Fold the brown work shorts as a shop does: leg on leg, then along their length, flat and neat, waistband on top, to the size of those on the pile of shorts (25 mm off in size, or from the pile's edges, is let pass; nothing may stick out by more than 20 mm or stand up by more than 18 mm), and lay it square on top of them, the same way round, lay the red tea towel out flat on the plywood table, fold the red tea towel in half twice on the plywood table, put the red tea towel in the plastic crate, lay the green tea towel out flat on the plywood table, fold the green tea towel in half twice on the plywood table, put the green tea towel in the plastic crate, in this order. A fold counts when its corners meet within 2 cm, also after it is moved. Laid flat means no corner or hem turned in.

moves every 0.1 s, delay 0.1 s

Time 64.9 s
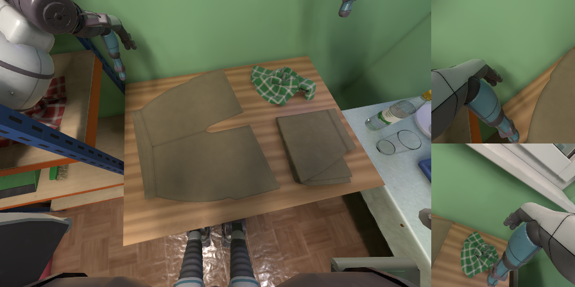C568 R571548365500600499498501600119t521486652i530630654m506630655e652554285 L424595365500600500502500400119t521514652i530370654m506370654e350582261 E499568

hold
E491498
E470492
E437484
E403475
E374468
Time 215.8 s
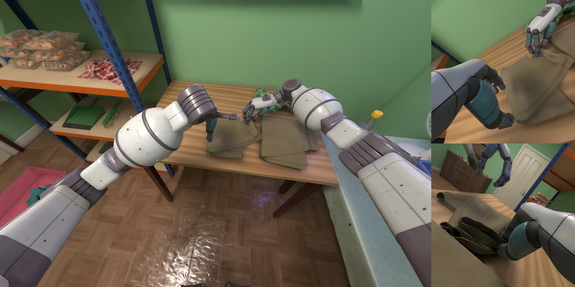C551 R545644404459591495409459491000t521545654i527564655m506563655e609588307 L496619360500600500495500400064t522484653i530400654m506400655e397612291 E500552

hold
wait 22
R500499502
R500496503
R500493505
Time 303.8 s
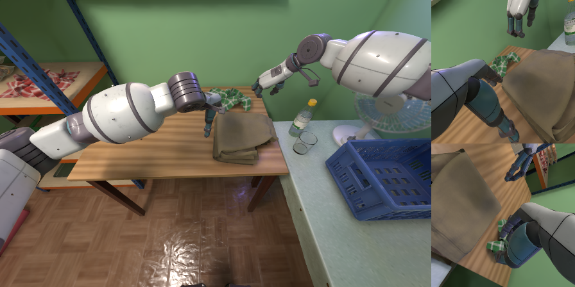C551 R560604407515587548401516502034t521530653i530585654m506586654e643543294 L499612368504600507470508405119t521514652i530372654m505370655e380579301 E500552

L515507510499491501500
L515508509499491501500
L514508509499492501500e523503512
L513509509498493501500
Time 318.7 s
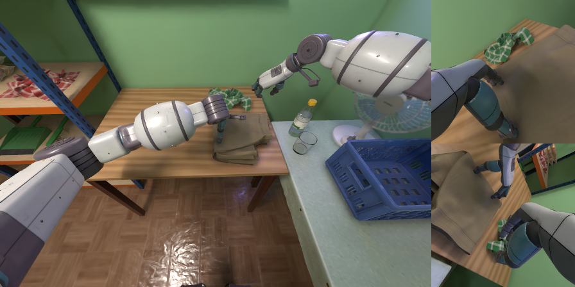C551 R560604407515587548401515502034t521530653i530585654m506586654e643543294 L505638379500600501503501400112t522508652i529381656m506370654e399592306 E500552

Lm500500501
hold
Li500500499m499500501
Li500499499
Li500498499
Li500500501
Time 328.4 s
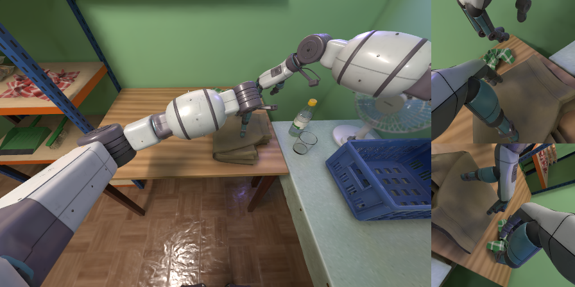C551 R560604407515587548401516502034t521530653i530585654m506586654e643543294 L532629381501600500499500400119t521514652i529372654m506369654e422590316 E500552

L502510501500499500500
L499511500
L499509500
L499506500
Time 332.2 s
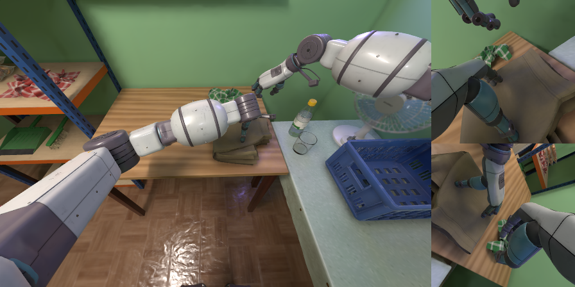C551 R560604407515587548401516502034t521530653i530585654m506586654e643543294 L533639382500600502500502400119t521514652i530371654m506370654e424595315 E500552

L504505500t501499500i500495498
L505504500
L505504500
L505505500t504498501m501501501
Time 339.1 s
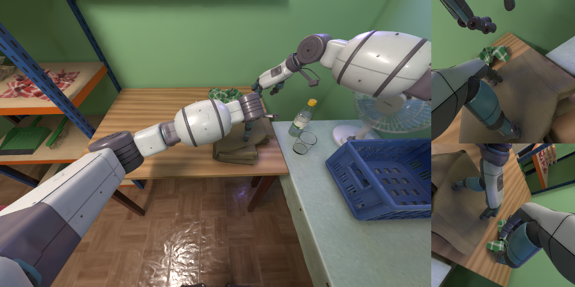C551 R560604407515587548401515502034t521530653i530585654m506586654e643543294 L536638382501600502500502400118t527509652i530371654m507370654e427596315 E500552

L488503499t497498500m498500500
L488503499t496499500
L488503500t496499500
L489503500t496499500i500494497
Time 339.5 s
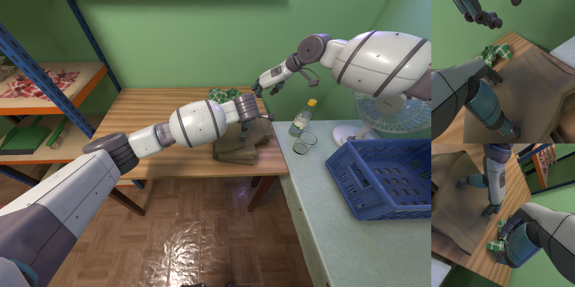C551 R560604407515587548401515502034t521530653i530585654m506586654e643543294 L532638382501600502500502400117t526509652i530372654m506369654e423596314 E500552

L489503500t495499501
L488503500i500493497m499501501
L488503500t495499500i500493497
L488503500i500492496
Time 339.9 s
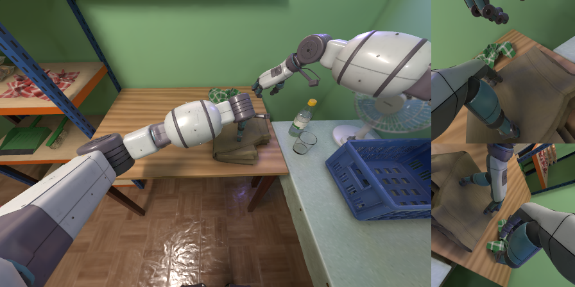C551 R560604407515587548401515502034t521530653i530585654m506586654e643543294 L528638382501600501501501400118t525509652i530371654m506369655e419596313 E500552

L488503500
L488503500t496500499m499501500
L488503500t496499500
L490502500i500497498
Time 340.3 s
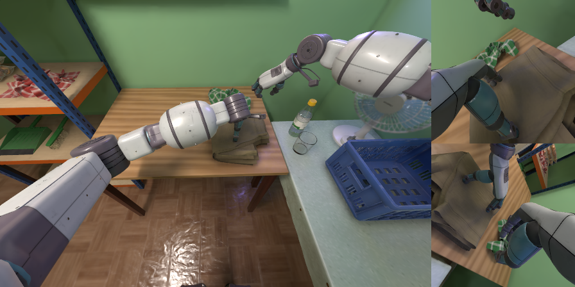C551 R560604407515587548401515502034t521530653i530585654m506586654e643543294 L524638382501600502500502400119t523509652i530368653m506369655e416596311 E500552

L493502500
Li500499499m499501500
Li500499500
hold
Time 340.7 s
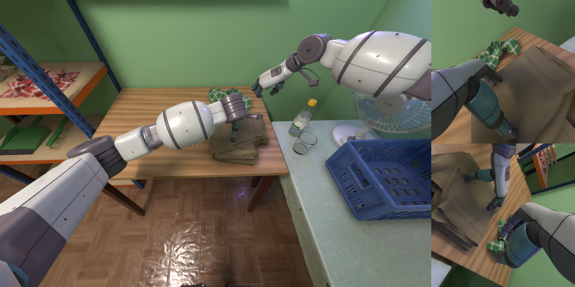C551 R560604407515587548401515502034t521530653i530585654m506586654e643543294 L522638382501600501500501400118t522508652i529371654m506370655e414597310 E500552

Li501498499
hold
hold
hold
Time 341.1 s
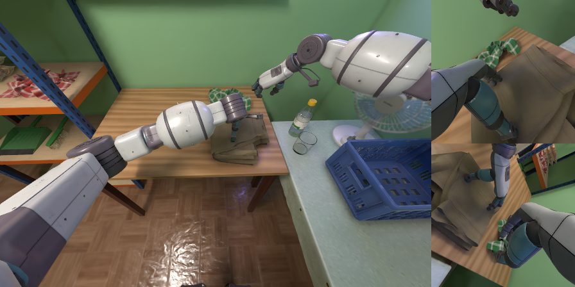C551 R560604407515587548401515502034t521530653i530585654m506586654e643543294 L522638382501600501500501400119t522508652i530369653m506370654e414596310 E500552

Li500501501
hold
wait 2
Li500501500
hold
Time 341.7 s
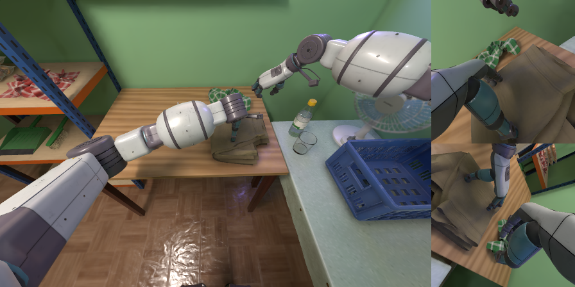C551 R560604407515587548401515502034t521530653i530585654m506586654e643543294 L522638382501600501500501400118t522508652i530370653m506370654e414596311 E500552

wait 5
Lt498499500
Li499502500
Li499503501
Li499504501
Li500505501
Li500506501
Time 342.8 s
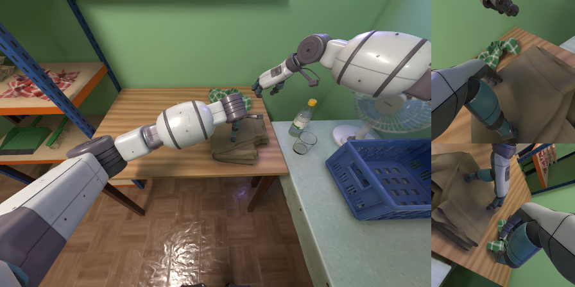C551 R560604407515587548401515502034t521530653i530585654m506586654e643543294 L522638382501600501500501400117t522508652i529372654m506370654e414596311 E500552

Li500505501
Li500506502
hold
Li500506502m500501500
hold
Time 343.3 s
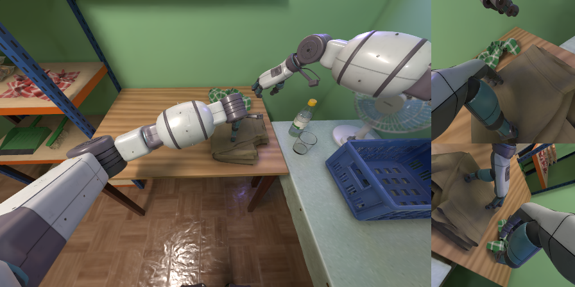C551 R560604407515587548401515502034t521530653i530585654m506586654e643543294 L522638382501600502500502400113t522508652i529379655m506370655e414597311 E500552

hold
L499503500
Lt498500500i501503500m499500500
Li501502500
Li501501500
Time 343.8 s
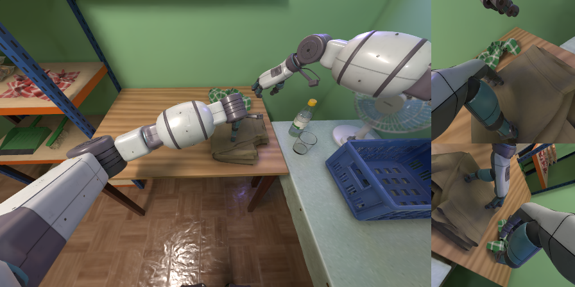C551 R560604407515587548401515502034t521530653i530585654m506586654e643543294 L522638382501600502501502400112t522508652i530381656m506370654e414597311 E500552

Li500501500
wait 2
Lm499500500
Li500502501
Li500503501
hold
L500503500500499500500m499499500
L501502500500497500500i500502500
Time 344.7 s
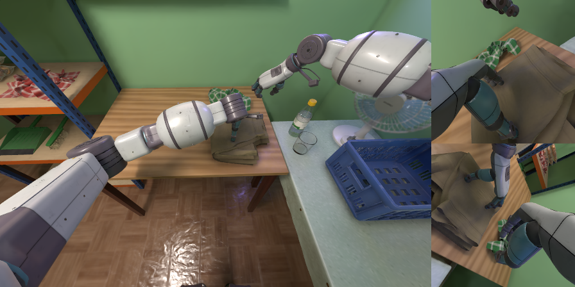C551 R560604407515587548401515502034t521530653i530585654m506586654e643543294 L522638382501600502501502400112t522508652i530381656m506370654e414597311 E500552

L503502500499496501500
L504502500499495501500i500501500
L505502500500495500500t501500499
L505502499500494500500
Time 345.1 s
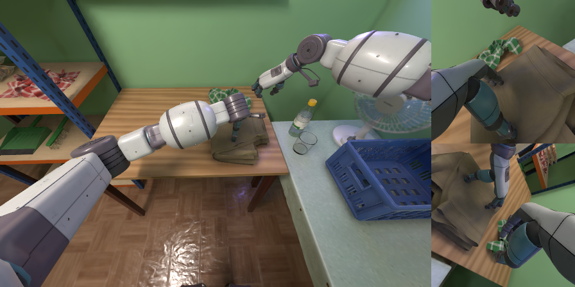C551 R560604407515587548401516502034t521530653i530585654m506586654e643543294 L523638382500600501505501400113t519508652i529381656m506369654e416597311 E500552

L505502499500494500500t503499500
L506502500500494500500t503499501
L505502500500494500500t503499501m499501500
L505502500500494500500t503499501i501502501
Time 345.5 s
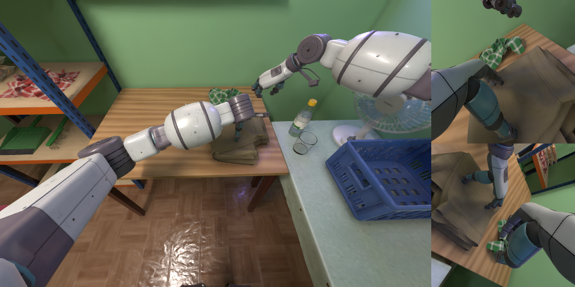C551 R560604407515587548401516502034t521530653i530585654m506586654e643543294 L525638382500600502513502401113t520508651i529381656m505369654e420598311 E500552

L505502500500495500500t504499501m500502501
L505502500499496500500
L503502500499497500500t504500500i501501500
Lt503501499i501500499
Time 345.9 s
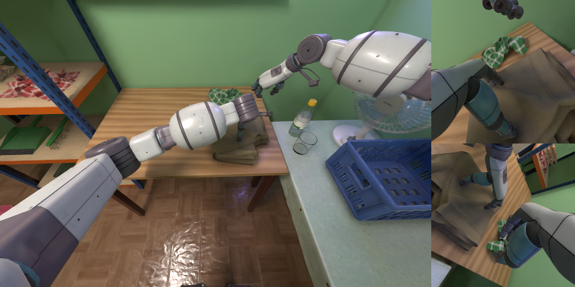C551 R560604407515587548401516502034t521530653i530585654m506586654e643543294 L526638382500600502520502402112t521508652i529382657m505369655e424599312 E500552

Li501499499
Lt502500500
L501502499500500500500t503499501i500501501
Li500502502m500502500
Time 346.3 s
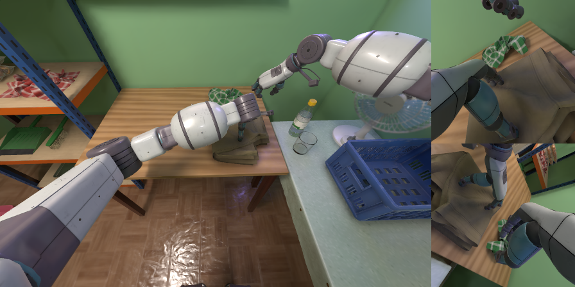C551 R560604407515587548401516502034t521530653i530585654m506586654e643543294 L526638382500600501521501402113t523509651i530381655m505369655e425599312 E500552

Li500502501
Li500501500m501502500
Lt502501500i500499499
Lt502501499i500498499
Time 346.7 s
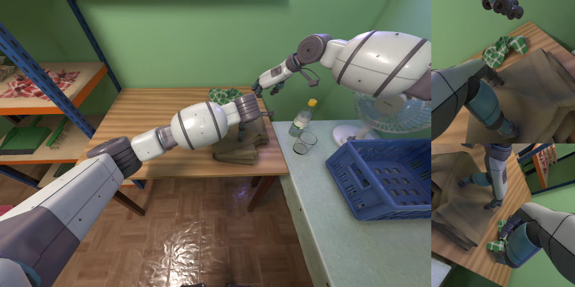C551 R560604407515587548401516502034t521530653i530585654m506586654e643543294 L526638382500600502521502402111t524508652i529382657m506370655e425599312 E500552

Li501498499
hold
Lt502500500m499500499
Lt501499501i500501501
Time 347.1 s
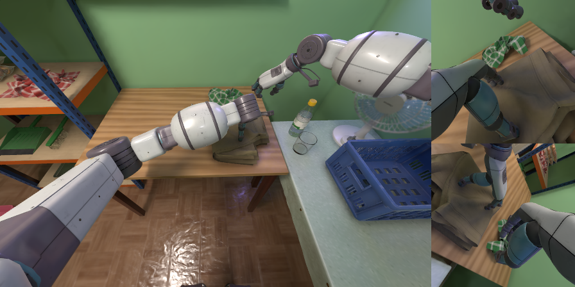C551 R560604407515587548401516502034t521530653i530585654m506586654e643543294 L526638382500600502521502402113t525509651i530380655m506370655e425599312 E500552

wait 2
Li500501500m500501501
hold
Lt501501500i500499500
hold
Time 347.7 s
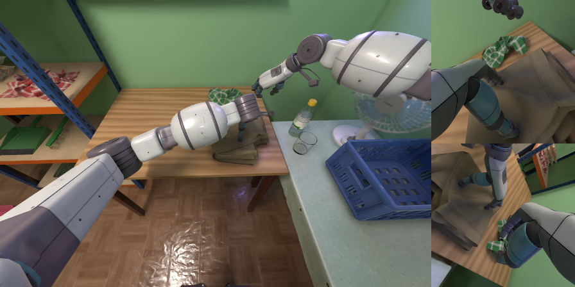C551 R560604407515587548401516502034t521530653i530585654m506586654e643543294 L527638382500600502521502402112t524508652i530381656m506370654e425599312 E500552

Lt501501499
hold
Li500498499
Lt502500501
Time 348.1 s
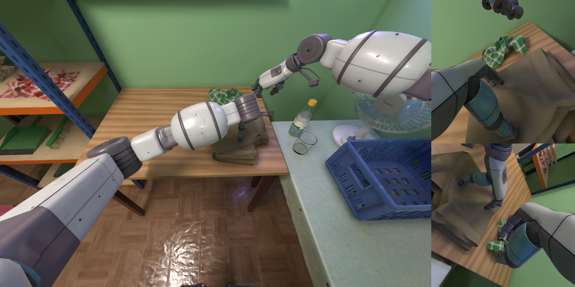C551 R560604407515587548401516502034t521530653i530585654m506586654e643543294 L527638382500600502521502402113t524508651i529380656m506370654e425599312 E500552

Li501497499
hold
hold
Lt501501499i500499500m499500500
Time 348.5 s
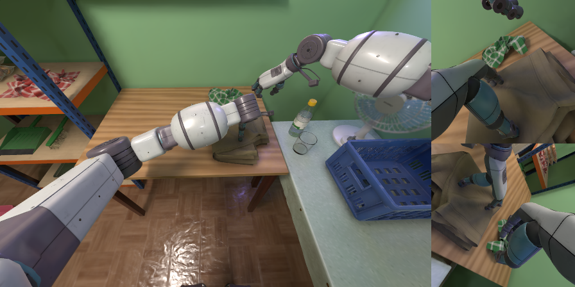C551 R560604407515587548401516502034t521530653i530585654m506586654e643543294 L527638382500600502521501402113t525508653i530378655m506370654e425599312 E500552

Li499500500
L500499501i500501500
L500491500t502500500
L500482500
L501474500500500500500t500500501i500496500m500500501
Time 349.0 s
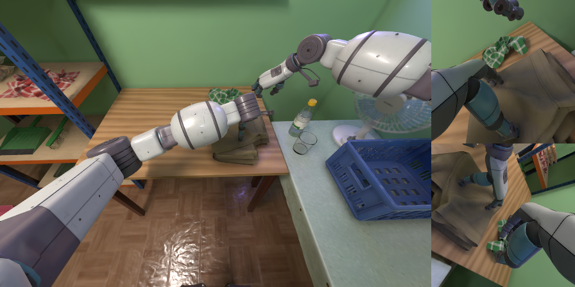C551 R560604407515587548401515502034t521530653i530585654m506586654e643543294 L526637382500600501521501402114t525509652i530379655m505370654e425599312 E500552

L498472499500503500500t497503501i500492499e496486507
L493475498501508500500t496504500i500493498m501500500e485486505
L485480497501511501500t497504499e474488501
L477483494501513500500e466491496
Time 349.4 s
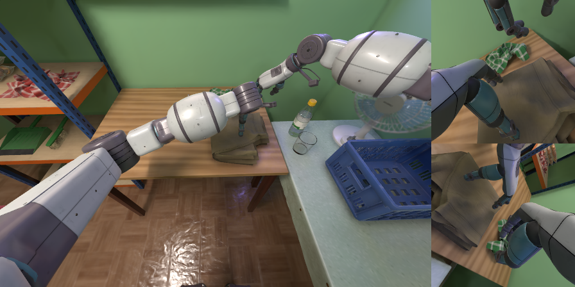C551 R560604407515587548401515502034t521530653i530585654m506586654e643543294 L525627381500600502516502401119t523512653i530373654m505370655e422594314 E500552

L471482493501513500500e459490492
L466485491501513500500e455491487
L464488490500513500500e454491484
L464492491500513500500e453491482
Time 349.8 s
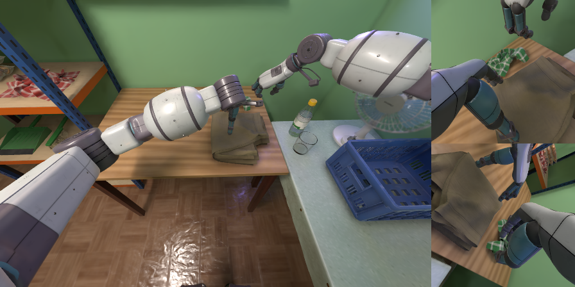C551 R560604407515587548401515502034t521530653i530585654m506586654e643543294 L515620378500600504498504400119t522514652i530375655m506370655e407590311 E500552

L466494492500513500500e455491481
L469496493500513499500e459492481
L473498494500513498500e463492480
L475500495500513498500
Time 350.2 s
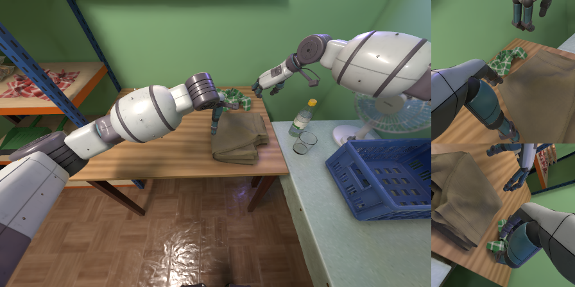C551 R560604407515587548401515502034t521530653i530585654m506586654e643543294 L501617375501600505480505402119t522514652i530375655m506370655e389587304 E500552

L477499496500513497500
L477501495500512497500
L478501495500512497500
L478501495500513497500
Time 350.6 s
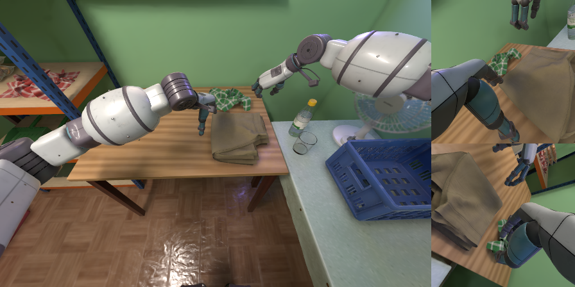C551 R560604407515587548401515502034t521530653i530585654m506586654e643543294 L492617373505600505462507408119t522514652i530375655m506370655e376584295 E500552

L479499496500513497500
L479500497500513497500
L480500497500513497500
L480501497500513497500e480487485
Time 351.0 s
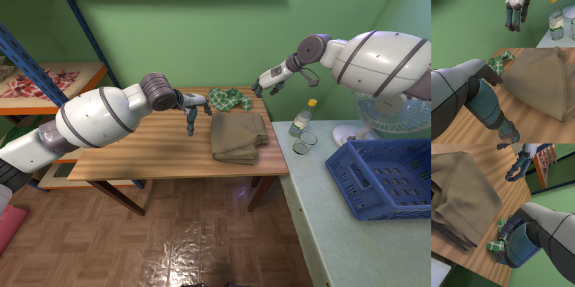C551 R560604407515587548401515502034t521530653i530585654m506586654e643543294 L483617371509599505446509416119t522514652i530375655m506370655e366580287 E500552

L481501497500513498500
L482501497500512498500
L484500498500512497500
L485500498500511497500
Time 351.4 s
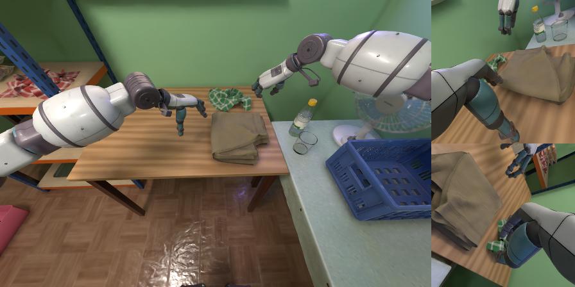C551 R560604407515587548401515502034t521530653i530585654m506586654e643543294 L476617369513599503432512427119t522514652i530375655m506370655e358576281 E500552

L487500499500510498500
L491500499500508499500
L495500499499505499500
L497500500499502499500
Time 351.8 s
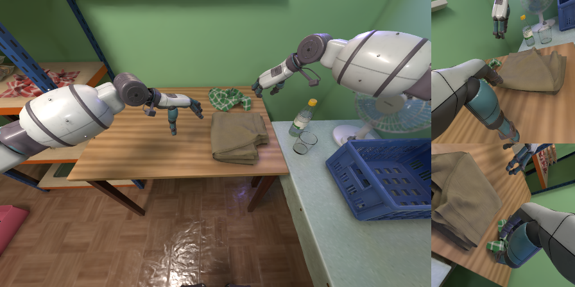C551 R560604407515587548401515502034t521530653i530585654m506586654e643543294 L471616369517599502423514438119t522514652i530375655m506370655e355574278 E500552

L499500500
hold
hold
hold
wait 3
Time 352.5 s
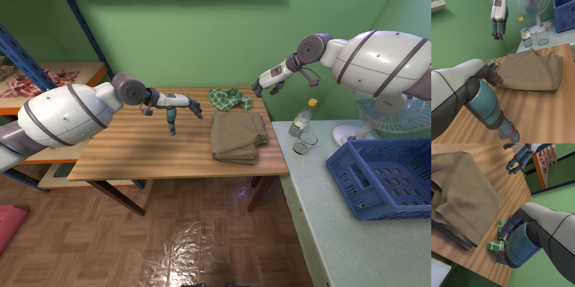C551 R560604407515587548401515502034t521530653i530585654m506586654e643543294 L470617369517598501422514439119t522514652i530375655m506370655e355574278 E500552

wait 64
L500501501501502499500t500491502i500499500m500503500
L500501502501503498500t500488502i500503500m500506500
L500502503502505496500t499486501i500507500m500509500
L500503504502507495500t499488500i500509499m500510500
L500504505503507495500t500489500i500509499m500511500
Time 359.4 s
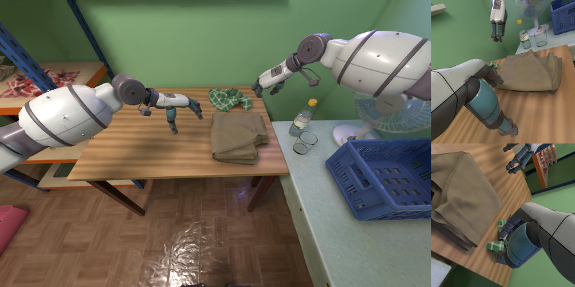C551 R560604407515587548401515502034t521530653i530585654m506586654e643543294 L470617369520598502420518442104t522502654i530379655m506376655e355575277 E500552

L500504505503507494500t500490500i500509500m500511500
L501505505503507494500t500490500i500509500m500511500
L501505505502507494500t500489500i500510500m500511500
L502505505502507495500t500490500i500511500m500511500e504507501
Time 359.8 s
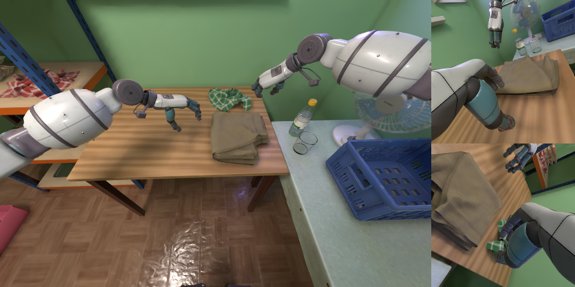C551 R560604407515587548401515502034t521530653i530585654m506586654e643543294 L471618371528596503416526452078t521489653i530392655m506390655e356578276 E500552

L501506504502507495500t500491500i500511500m500511500
L501506504503506495500t500492500i500511500m500510500
L502506504503506494500t500499500i500505500
L503506504503507494500t500499500i500505500m500505500
